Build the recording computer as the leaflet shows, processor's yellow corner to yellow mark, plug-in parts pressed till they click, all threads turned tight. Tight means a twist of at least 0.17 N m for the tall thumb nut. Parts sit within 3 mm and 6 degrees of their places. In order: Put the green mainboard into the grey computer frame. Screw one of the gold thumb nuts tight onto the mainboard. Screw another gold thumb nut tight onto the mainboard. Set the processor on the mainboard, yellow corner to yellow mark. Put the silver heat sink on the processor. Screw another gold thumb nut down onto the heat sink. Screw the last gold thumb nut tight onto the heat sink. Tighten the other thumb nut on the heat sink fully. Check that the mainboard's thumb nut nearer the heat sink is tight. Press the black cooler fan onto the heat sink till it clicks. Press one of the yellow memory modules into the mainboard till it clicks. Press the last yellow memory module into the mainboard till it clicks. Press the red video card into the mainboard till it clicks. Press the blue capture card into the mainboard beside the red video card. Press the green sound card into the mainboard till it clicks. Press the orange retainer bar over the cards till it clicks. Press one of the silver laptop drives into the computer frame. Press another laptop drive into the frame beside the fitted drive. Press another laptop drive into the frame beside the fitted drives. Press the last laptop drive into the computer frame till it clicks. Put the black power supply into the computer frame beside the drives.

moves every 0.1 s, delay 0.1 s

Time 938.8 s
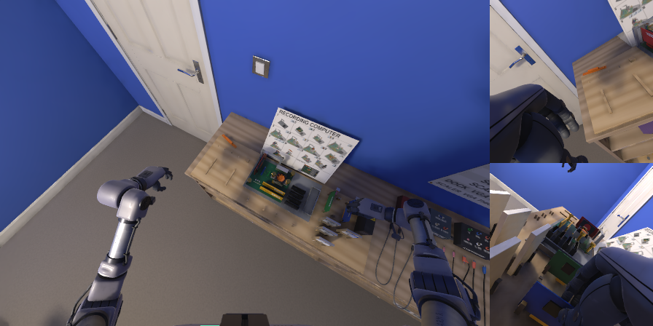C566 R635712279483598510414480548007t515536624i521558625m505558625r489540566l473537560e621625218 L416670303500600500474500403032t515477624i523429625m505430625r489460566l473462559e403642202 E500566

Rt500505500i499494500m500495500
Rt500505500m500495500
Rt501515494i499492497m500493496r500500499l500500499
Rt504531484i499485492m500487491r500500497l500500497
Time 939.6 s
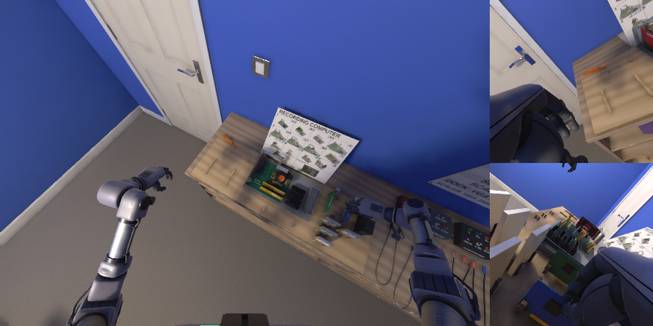C566 R635712279483598509414480548000t514543623i521553625m505553625r489540562l473538556e621625218 L416670303500600500474500403032t515477624i523429625m505430625r489460566l473462559e403642202 E500566

R501479500r500500497l500500498
R502464499
R500453500r500501497l500501498
R496450502
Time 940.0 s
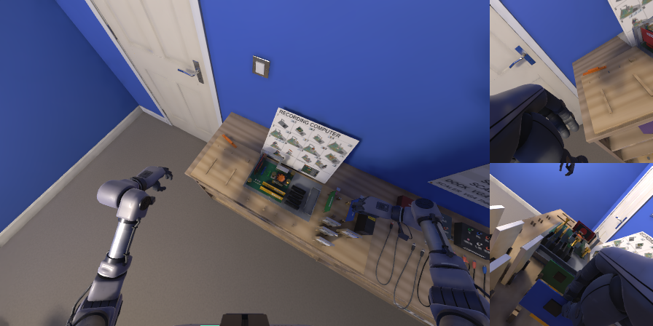C566 R636701279483598509414481548000t514543623i521553625m505553625r489540559l473538554e626620211 L416670303500600500474500403032t515477624i523429625m505430625r489460566l473462559e403642202 E500566

R490454505
R482463510r500501499l500501498
R474472514
R465484518
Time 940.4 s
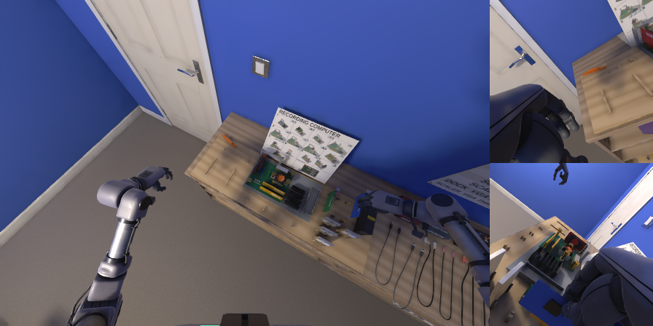C566 R630683282483598509414481548000t514543623i521553625m505553625r488542557l473539552e637602204 L416670303500600500474500403032t515477624i523429625m505430625r489460566l473462559e403642202 E500566

R460492521r500501499l500501499
R454498525
R452500527
R450501528
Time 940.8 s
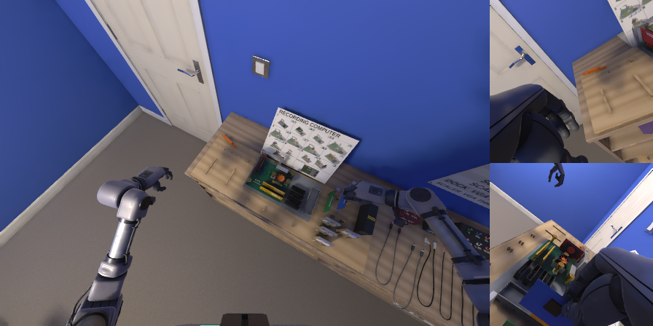C566 R613681292483598509414481548000t514543623i521553625m505553625r488543556l472540550e635606204 L416670303500600500474500403032t515477624i523429625m505430625r489460566l473462559e403642202 E500566

R450501528
R451501527
R450502527500500499500
R451502527
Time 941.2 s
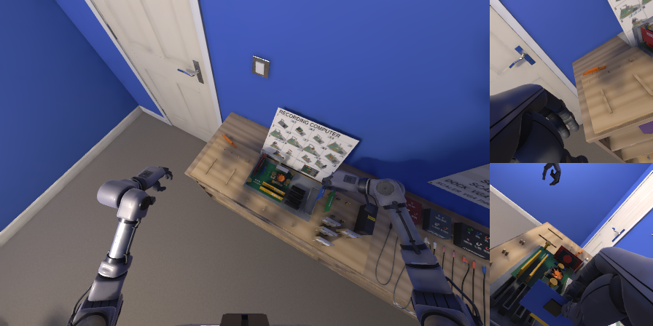C566 R591681303483598509414481548000t514543623i521553625m505553625r488543556l472540550e620626209 L416670303500600500474500403032t515477624i523429625m505430625r489460566l473462559e404642202 E500566

R451501527
R451501527
R450502527t508537478
R449502528
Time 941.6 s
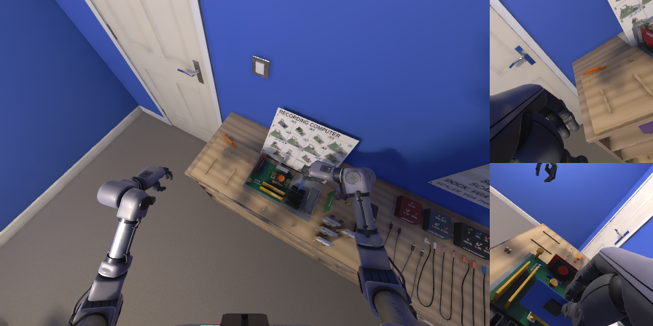C566 R571682314483598509414481548000t514543623i521553625m505553625r488543556l472540550e598642219 L416670303500600500474500403032t515477624i523429625m505430625r489460566l473462559e404642202 E500566

R450501528
R451501527
R452502526
R453503525
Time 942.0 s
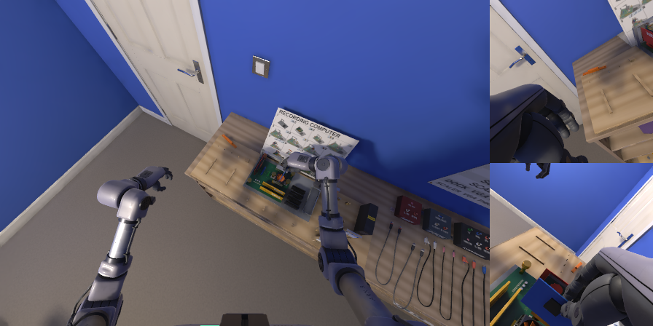C566 R550683326483598509414481548000t515543623i521553625m505552625r488543556l472540550e573648232 L416670303500600500474500403032t515477624i523429625m505430625r489460566l473462559e404642202 E500566

R455507524
R462515520
R471523516
R482530511
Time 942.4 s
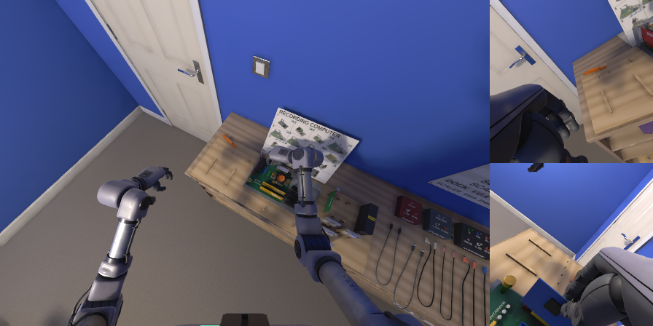C566 R532688335483598509414481548000t515543623i521553625m505552625r488543556l472540550e555646241 L416670303500600500474500403032t515477624i523429625m505430625r489460566l473462559e404642202 E500566

R488535507
R495529503
R499522500
R501512500
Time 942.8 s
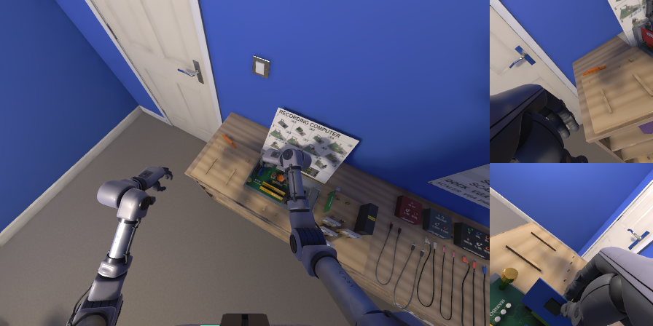C566 R527700338483598509414481548000t515543623i521553625m505552625r488543556l472540550e551644246 L416670303500600500474500403032t515477624i523429625m505430625r489460566l473462559e403642202 E500566

R501504500
R501500500500500499500
Ri498476487m500481488
hold
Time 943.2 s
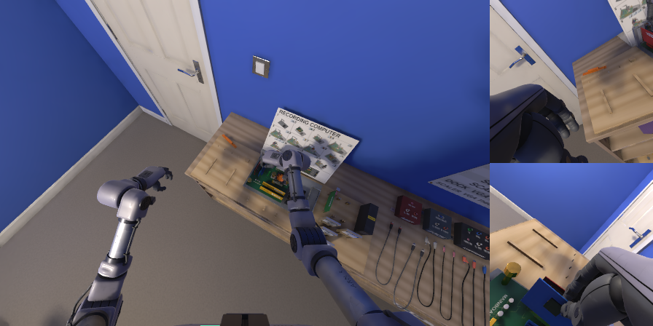C566 R528702337484598509414482548000t515543623i521553625m505552625r488543556l472540550e551643246 L416670303500600500474500403032t515477624i523429625m505430625r489460566l473462559e403642202 E500566

hold
R501501502500499499500
R501502503500497499500
R502502503500496498500
R502503502499495498500
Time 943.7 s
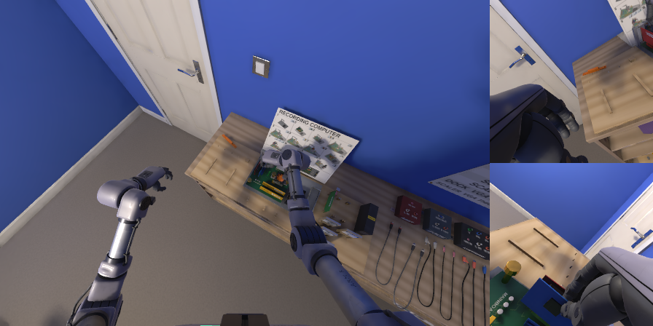C566 R528703338485598508413483546000t515543623i521553625m505552625r488543556l472540550e551643247 L416670303500600500474500403032t515477624i523429625m505430625r489460566l473462559e403642202 E500566

R502503503499496498500
R502502503499497498500
R501502502
hold
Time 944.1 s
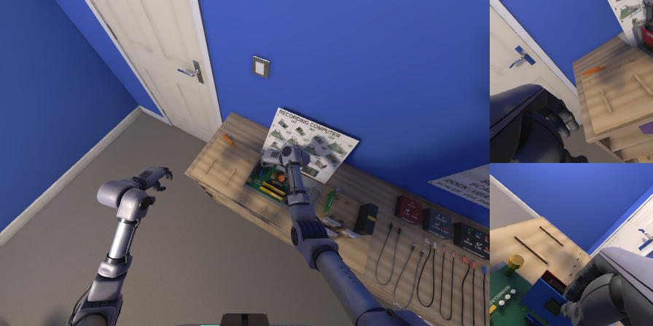C566 R529704339487599506410486541000t515543623i521553625m505552625r488543556l472540550e552640251 L416670303500600500474500403032t515477624i523429625m505430625r489460566l473462559e403642202 E500566

R500502500
R500504500
R500505500
R500505500
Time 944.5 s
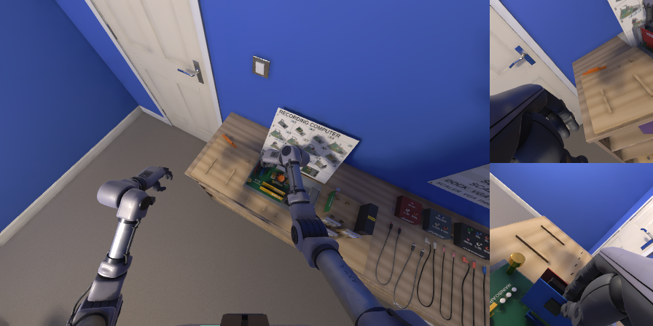C566 R529705339488599506410486541000t515543623i521553625m505552625r488543556l472540550e552640252 L416670303500600500474500403032t515477624i523429625m505430625r489460566l473462559e403642202 E500566

hold
hold
hold
R500500500501499502500
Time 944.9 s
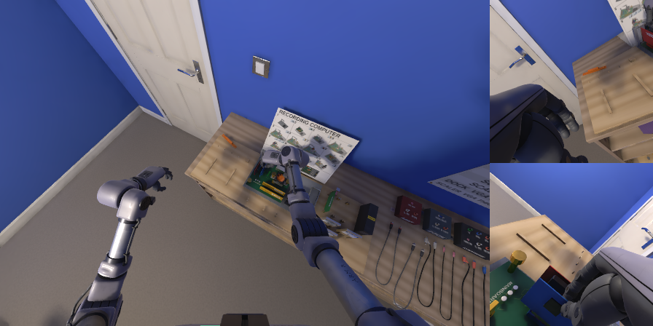C566 R529706339488599506410486541000t515543623i521553625m505552625r488543556l472540550e552640253 L416670303500600500474500403032t515477624i523429625m505430625r489460566l473462559e403642202 E500566

R501501500503499505500
R502502500504500506500
R502502499504501506500
R500502499503500504500
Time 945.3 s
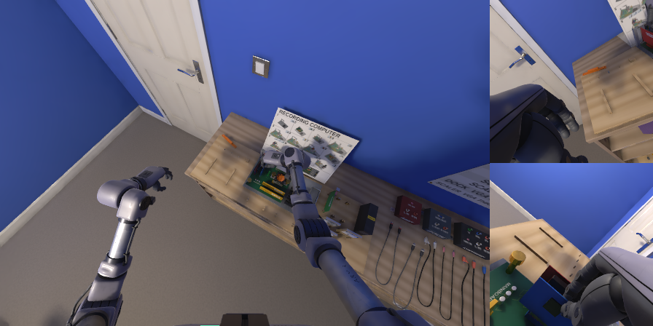C566 R529707339481598510411479540000t515543623i521553625m505552625r488543556l472540550e554640252 L416670303500600500474500403032t515477624i523429625m505430625r489460566l473462559e403642202 E500566

R500505499
R499507499t508536478i498475486
R500509497
R499511496
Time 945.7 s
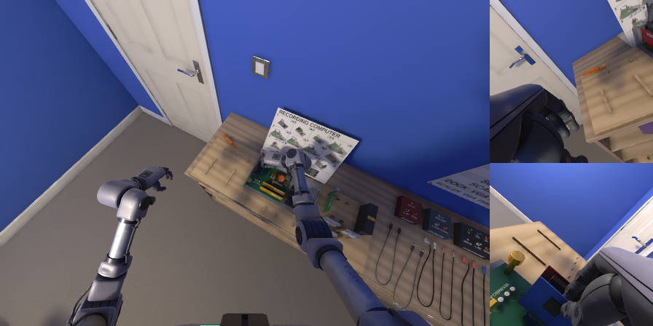C566 R529707339479597512411476539000t516543623i521553625m505552625r488543556l472540550e555641251 L416670303500600500474500403032t515477624i523429625m505430625r489460566l473462559e403642202 E500566

R499513496t506537477i498477489
R500500499500500500500
hold
hold
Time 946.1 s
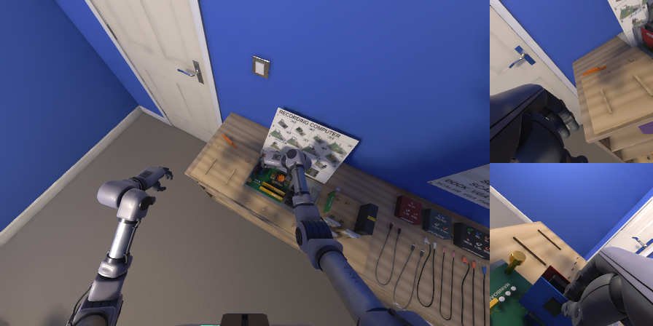C566 R529707339479597512411476539000t515544623i521554626m505553625r488543556l472540550e555641251 L416671303500600500474500403032t515477624i523429625m505430625r489460566l473462559e403642202 E500566

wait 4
Rt504529484i499482492m500485491
R500501501t501511496i499494498m500495497
Rt500499500i500501500m500501500
hold
R500501501
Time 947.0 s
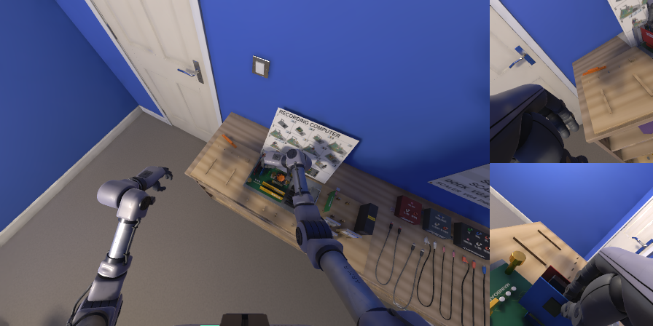C566 R529707339479597512411476539000t515542623i521555626m505554625r488543556l472540550e556641251 L416670303500600500474500403032t515477624i523429625m505430625r489460566l473462559e403642202 E500566

R500501501499500500500t500500499i500501500m500500499
Rt500498500i500503500m500503500
Rt500493500i501506499m500506499r500499503l500499503
Rt499491501i500504499m500506500r500499505l500499504
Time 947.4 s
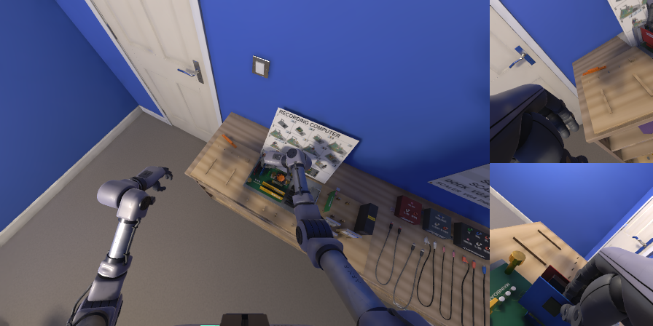C566 R529707339479597511411476539000t516541623i521557626m505555625r488543556l472540550e556640252 L416670303500600500474500403032t515477624i523429625m505430625r489460566l473462559e403642202 E500566

Rt499491501m500503500r500499505l500499504
R500498500t500497501r500499506l500499505
R500490500t500500501r500499505l500499504
R502483498t500500501i500502500m500502500r500499504l500499504
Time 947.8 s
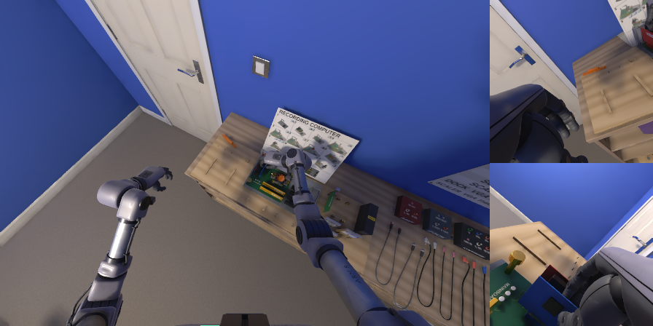C566 R529707339479597511411476539014t515532624i522561625m505561625r488541561l473539555e556640252 L416670303500600500474500403032t515477624i523429625m505430625r489460566l473462559e403642202 E500566

R514482492500501500500
R527486484t500499500
R539492478
R544497475499501500500
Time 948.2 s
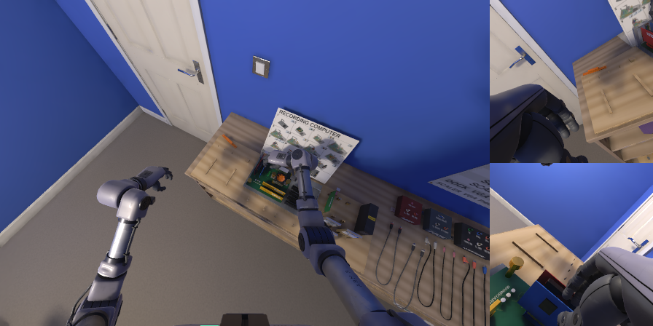C566 R535700336479597512412476540016t515532625i522563625m505562625r489540566l473538559e559644245 L416670303500600500474500403032t515477624i523429625m505430625r489460566l473462559e403642202 E500566

R547499473499501499500
R547499473499501499500
R547498473499501500500
R548498473499501500500
